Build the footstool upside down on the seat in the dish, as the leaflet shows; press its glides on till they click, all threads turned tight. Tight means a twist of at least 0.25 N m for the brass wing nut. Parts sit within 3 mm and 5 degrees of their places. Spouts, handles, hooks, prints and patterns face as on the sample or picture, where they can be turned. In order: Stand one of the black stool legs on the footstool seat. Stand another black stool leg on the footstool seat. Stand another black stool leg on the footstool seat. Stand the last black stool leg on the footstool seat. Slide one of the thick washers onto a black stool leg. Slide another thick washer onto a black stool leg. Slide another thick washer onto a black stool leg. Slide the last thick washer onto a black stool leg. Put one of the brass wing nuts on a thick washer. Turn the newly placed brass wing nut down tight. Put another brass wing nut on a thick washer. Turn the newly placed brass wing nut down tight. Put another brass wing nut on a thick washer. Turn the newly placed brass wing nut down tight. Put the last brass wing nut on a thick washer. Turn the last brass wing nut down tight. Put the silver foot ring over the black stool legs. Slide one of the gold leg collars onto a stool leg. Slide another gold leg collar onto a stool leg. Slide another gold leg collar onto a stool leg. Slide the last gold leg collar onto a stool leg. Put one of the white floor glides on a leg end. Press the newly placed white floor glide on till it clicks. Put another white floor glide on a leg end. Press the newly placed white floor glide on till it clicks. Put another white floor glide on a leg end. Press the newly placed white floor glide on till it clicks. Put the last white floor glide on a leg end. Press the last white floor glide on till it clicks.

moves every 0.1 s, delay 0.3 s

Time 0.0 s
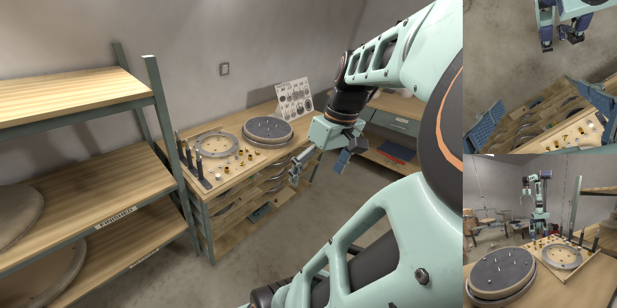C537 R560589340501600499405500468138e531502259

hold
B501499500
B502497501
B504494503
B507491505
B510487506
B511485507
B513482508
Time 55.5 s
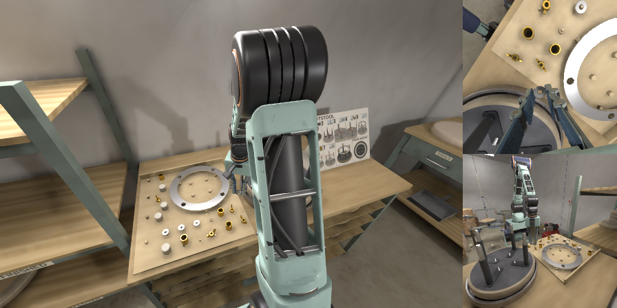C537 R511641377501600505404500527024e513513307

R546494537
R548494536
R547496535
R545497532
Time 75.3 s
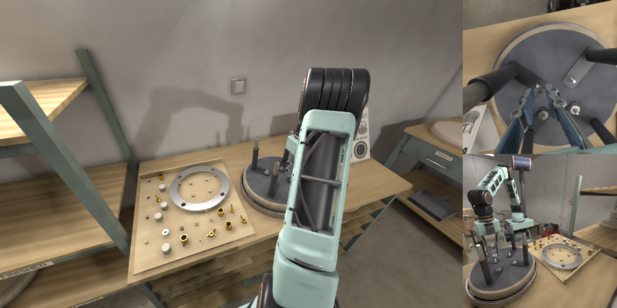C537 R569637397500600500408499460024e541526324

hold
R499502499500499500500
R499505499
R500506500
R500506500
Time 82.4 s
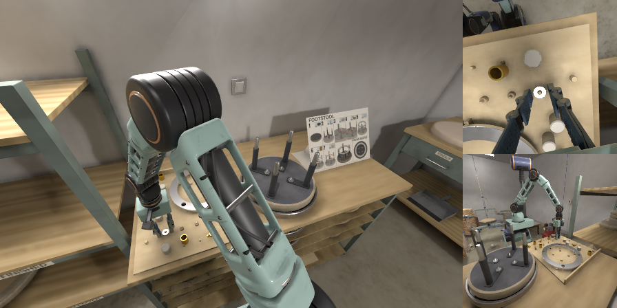C537 R438659341500600500409500459028e482522305

hold
hold
hold
hold
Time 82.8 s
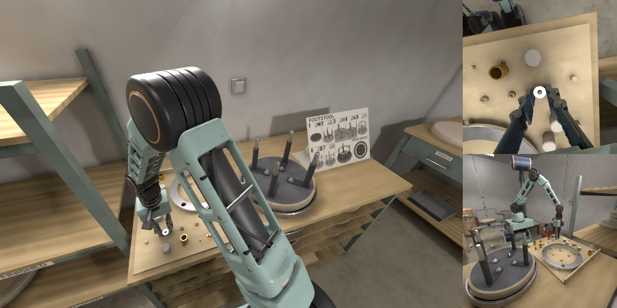C537 R438659341500600501409500459024e482522305

R501490500
R505479502
R517471507
R529468512
R540470518
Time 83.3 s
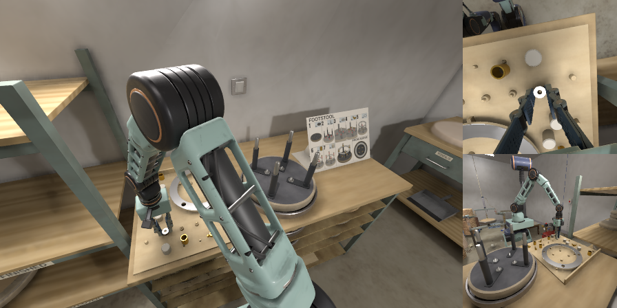C537 R438656341500600501409500459024e483521304

R546475523500501499500
R550480526500507499500
R551483528499513499500
R550487528499517499500
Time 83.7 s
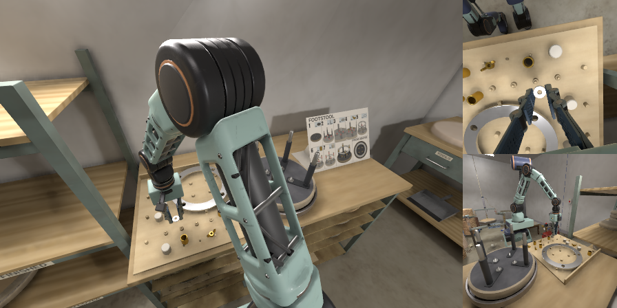C537 R451643348499600501409500459024e495514300

R551489530500520499500
R550491530501522500500
R550492531501523500500
R550493531500524499500
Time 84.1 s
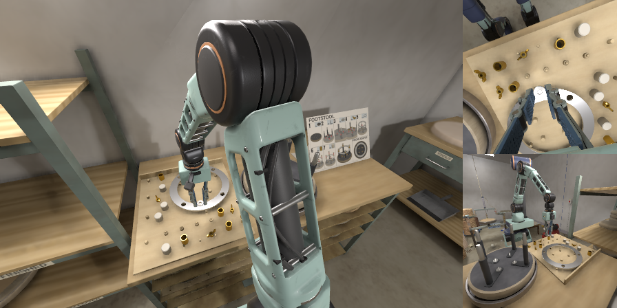C537 R471637358500600500403500475024e505510299

R551495531499526499500
R550496530500526500500
R552497530501526500500
R553497528501525500500
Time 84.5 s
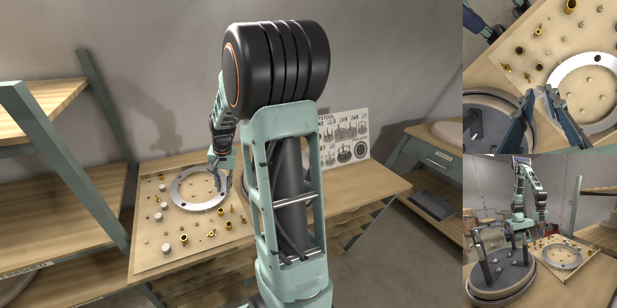C537 R493633371500600500400500510024e510511302

R553497526500525499500
R555498523500523499500
R556498519501522500500
R553500511501519500500
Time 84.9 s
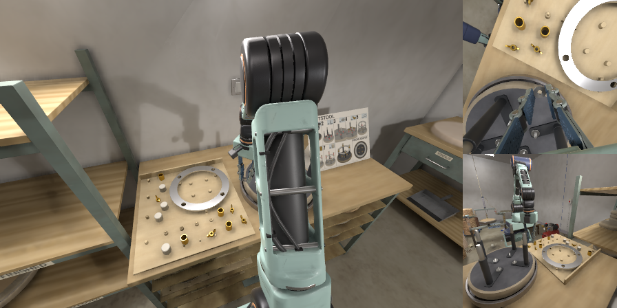C537 R519631385500600500414500551024e515514310

R548503504500516499500
R536509498500512499500
R524513495501509500500
R512513496501505500500
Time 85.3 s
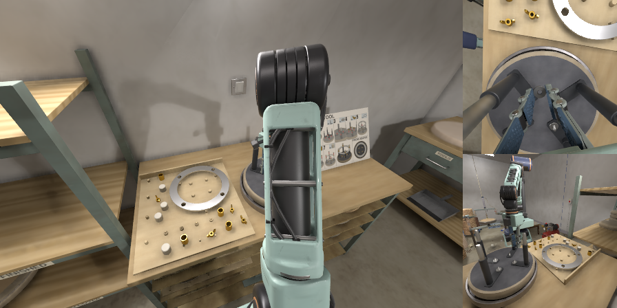C537 R542631392500600500434500575024e521518317

R504510498500503499500
R500506499
hold
hold
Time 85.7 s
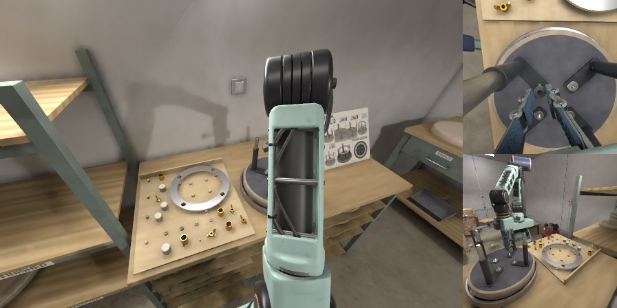C537 R551636390500600500443499582024e524520320

hold
R500502501
R500505501
R500506501
R500506500
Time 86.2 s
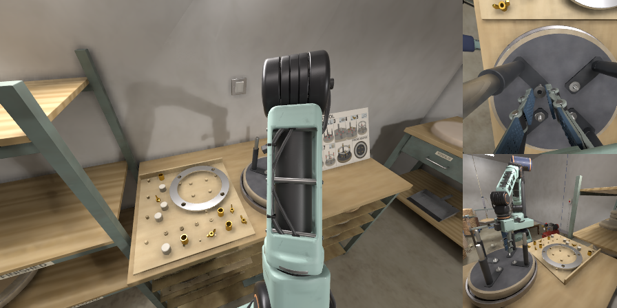C537 R551637390500600500444500583024e524520320

R500506500
R500506500
R500505500
R500506500
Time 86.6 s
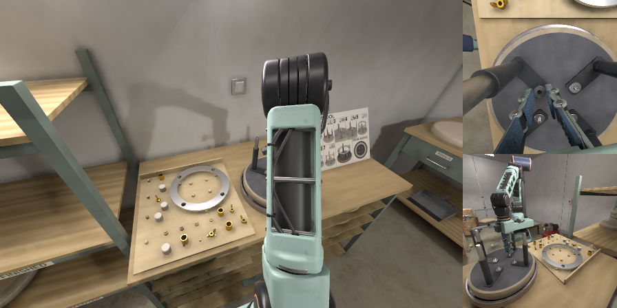C537 R551639390500600500444500583024e524521322

R500507500
R500507500
R500505501
R500503501
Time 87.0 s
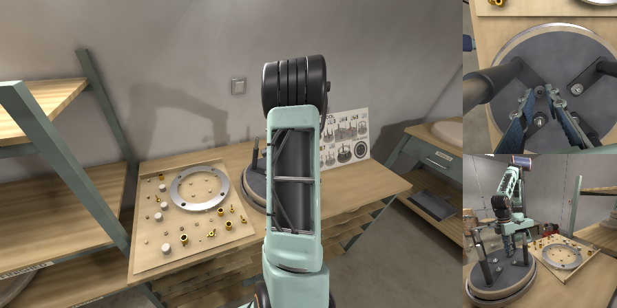C537 R551642390500600500444500583024e524522323

R500503500
R500503500
hold
hold
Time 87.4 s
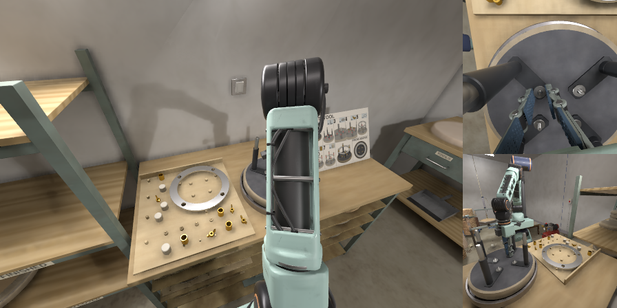C537 R551644391500600500444500583024e524523324

hold
R500500500500499500511
hold
hold
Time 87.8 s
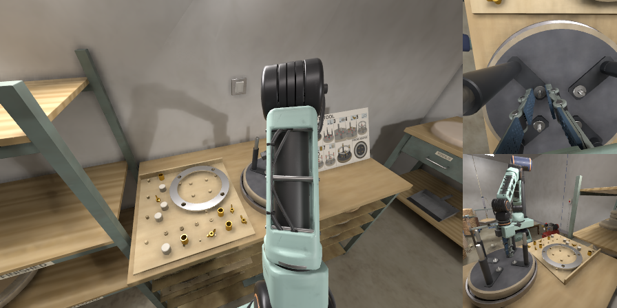C537 R551645391500600500444500583024e524523324

hold
R500494500
R500483500
R494471501500495500500
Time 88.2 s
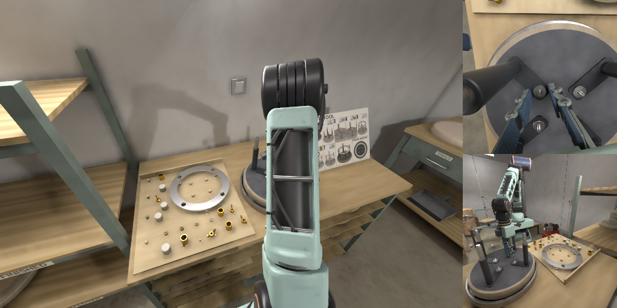C537 R551645391500600500443500582036e525523324

R483461504500486499500
R469461504501476499500
R458469499501470499500
R454479489502467498500
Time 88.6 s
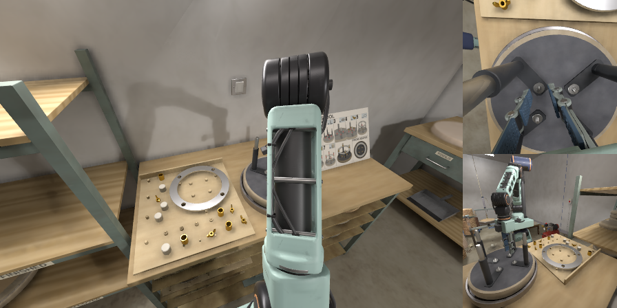C537 R549636391500600500438500579036e524521321

R456491478502466498500
R463503470502466499500
R470513465501466500500
R477520462501467500500
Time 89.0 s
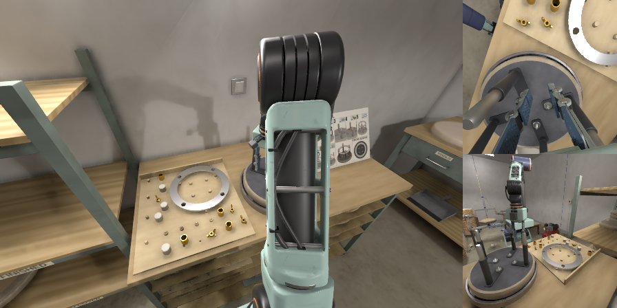C537 R532624389502600504410501544036e520514310

R481525461502467501500
R484529461502467501500
R488532463502469501500
R491532467501474501500
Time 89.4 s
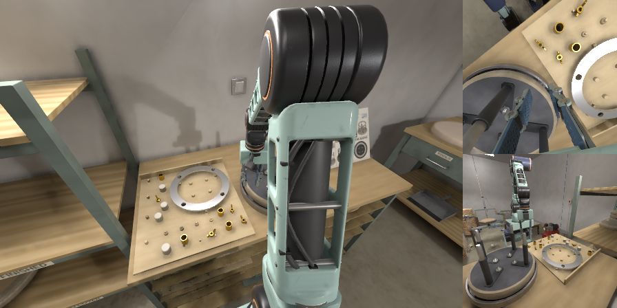C537 R519631373500600507400501494036e520508299

R494528474500481501500
R496523482500487500500
R497515490500493500500
R498508495500496500500
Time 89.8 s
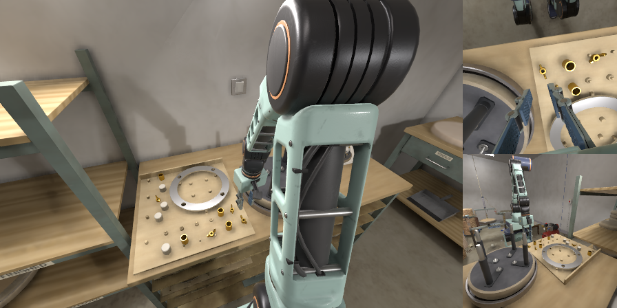C537 R514644358496600509412500453036e521507295

R500503498
hold
hold
hold
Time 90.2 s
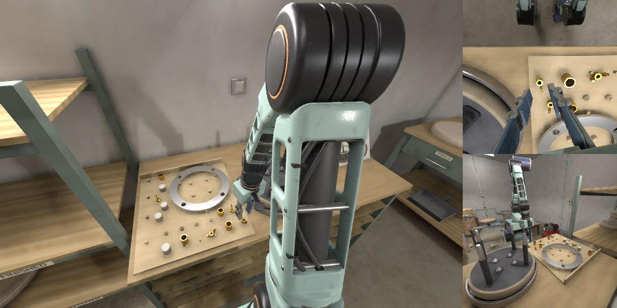C537 R513650354495599509417500444036e522508298

R500508499
R500516497
R500520498500500501500
R500518500
R501515500500500500500
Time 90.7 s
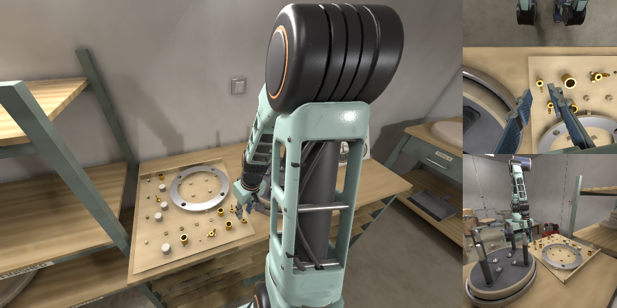C537 R513651354495599509417500444036e522508299

R500510500
hold
R500501500
R500500500500500500464
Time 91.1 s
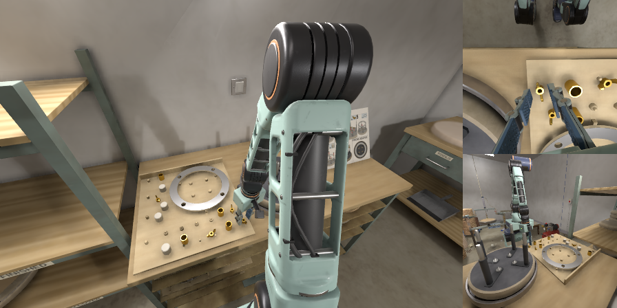C537 R514659353494599508417500444036e522511306

hold
hold
hold
hold
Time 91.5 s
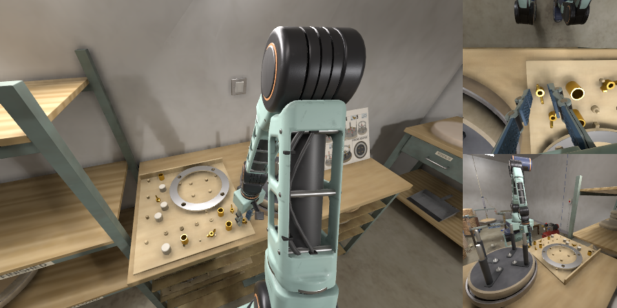C537 R514660353494599509417500444036e522512307

hold
hold
hold
R500490501500501500500
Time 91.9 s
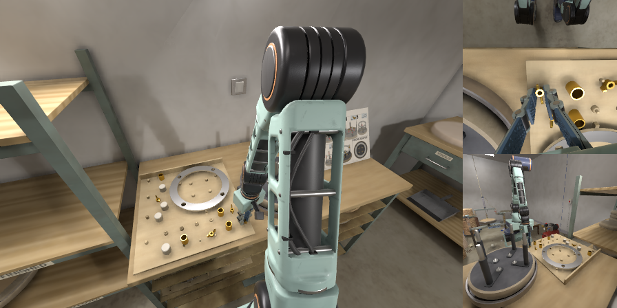C537 R514660353494599509417500444017e522512307

R501479505500504500500
R502469515500510500500
R504463527500516500500
R505462537500521501500
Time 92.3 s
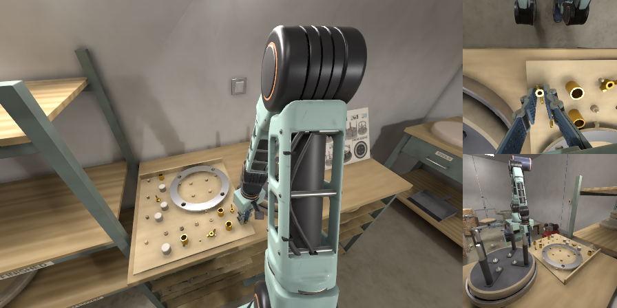C537 R514659353494599508417500445017e522511306

R507464543500525501500
R512469547500529500500
R518474549500530500500
R527481548501531500500
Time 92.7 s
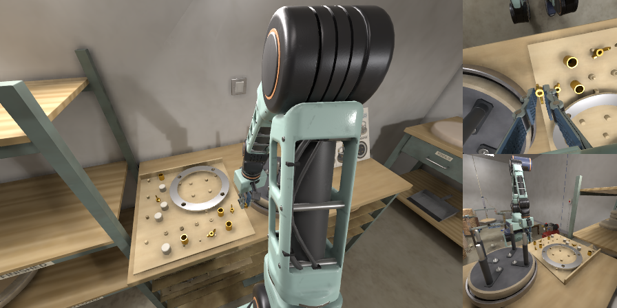C537 R515646362496599510408500460017e520508299

R534488545501532500500
R540495542501532500500
R543499540501531500500
R546503537501529500500
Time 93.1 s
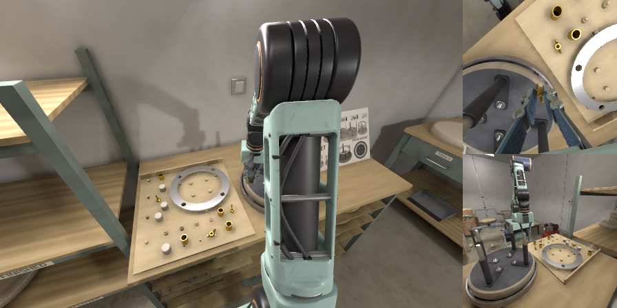C537 R521633382499599510400499502017e519511305

R547505534501527500500
R546507531501524500500
R541508526501519499500
R533509520501512499500
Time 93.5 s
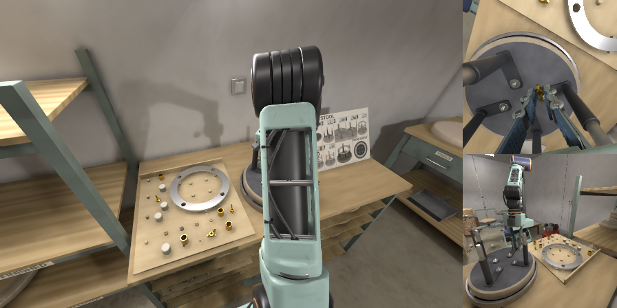C537 R541631402505599509415499552017e520520320

R525508515501507500500
R517506510
R509504505
R502503502
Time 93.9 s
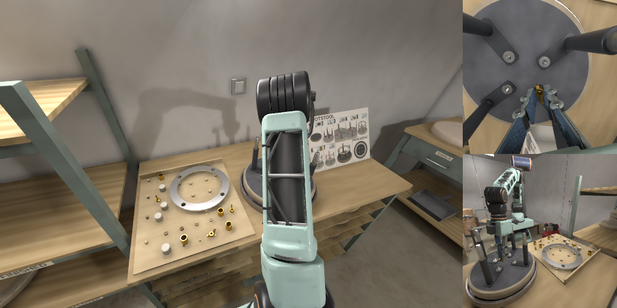C537 R559634413507599507434499575017e525531332

hold
R500500500
hold
hold
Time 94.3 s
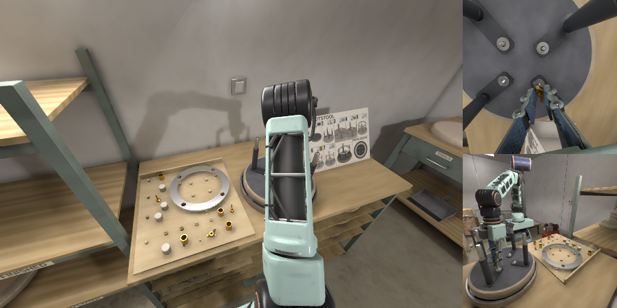C537 R564637416507599508435499576017e528534335

R500502500
R500504500
R500506499
R500506500
R500506500
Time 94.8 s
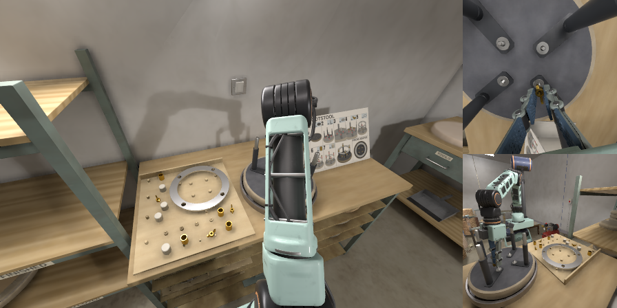C537 R564637416508599508435499576017e527534335

R500506500
R500506499
R500506500
R501507500499500499500
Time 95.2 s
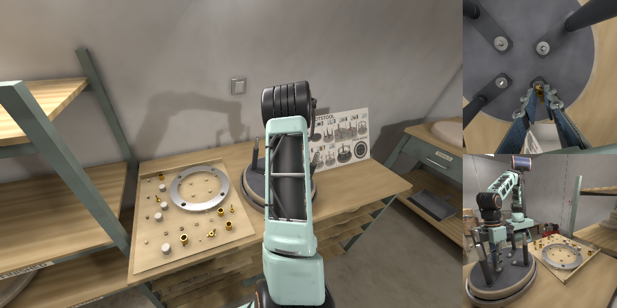C537 R564639416508599508435499576017e528535336

R501505500
R501502500
hold
hold
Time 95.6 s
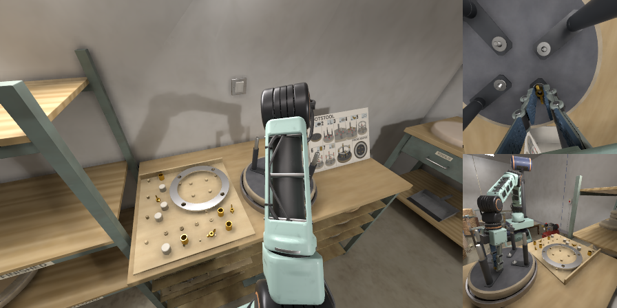C537 R564642416508599507435499576017e528536336

R501501500500500500510
hold
hold
hold
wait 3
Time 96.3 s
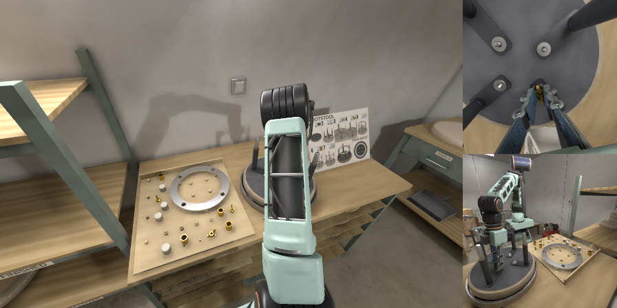C537 R564642416508599507435500576017e528536337

hold
R499494500503500499500
R499482499508501498500
R504479492511502498500
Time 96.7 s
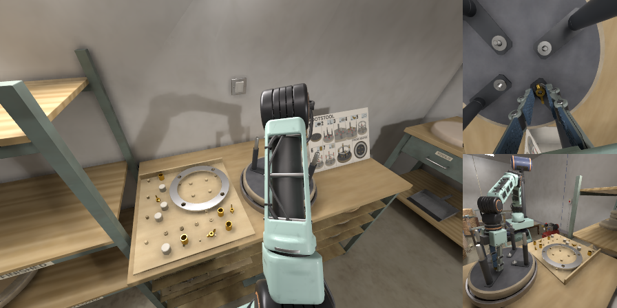C537 R564643416508599507435500576027e527536337

R513488482512502498500
R515498482509501498500
R508500490
hold
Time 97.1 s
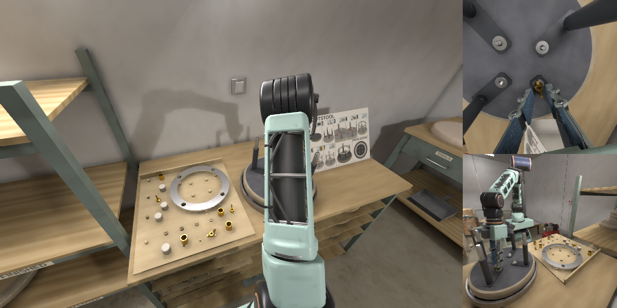C537 R565637415510598517436493577027e526529330

hold
R500500500500500500473
hold
hold
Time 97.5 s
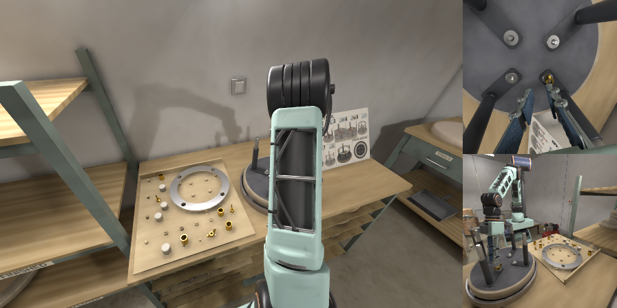C537 R568636410512596525437488576027e527523324

hold
hold
hold
R499506499
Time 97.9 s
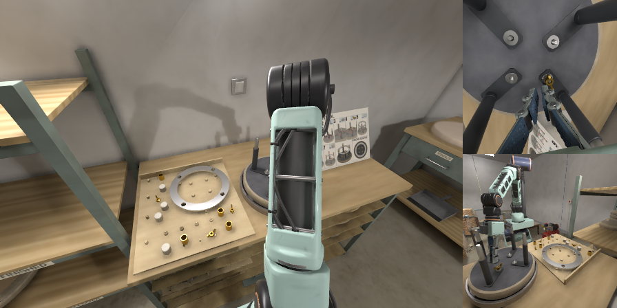C537 R568636410512596525437488576003e527523324

R496516496
R489518496
R479510498
R474502505
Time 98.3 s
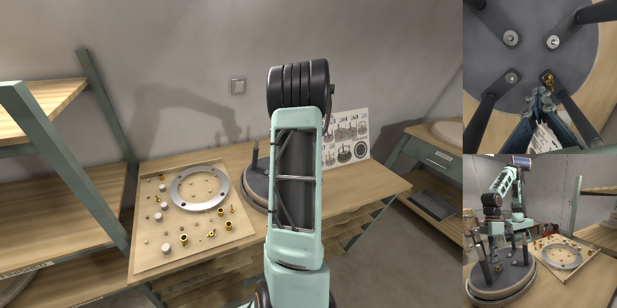C537 R568637410512596525437488576000e527524325

R476499516
R485500525
R497501529
R513500525
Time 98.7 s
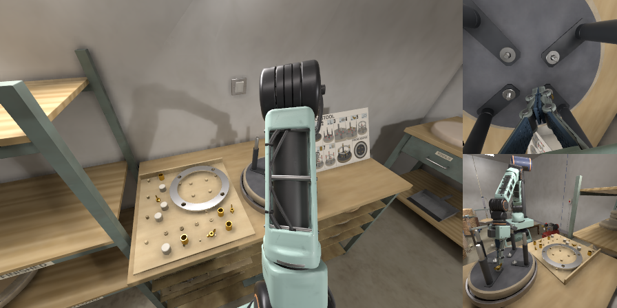C537 R562642409512596525437488576000e523524325

R524499521
R529499510
R527501492
R522501478
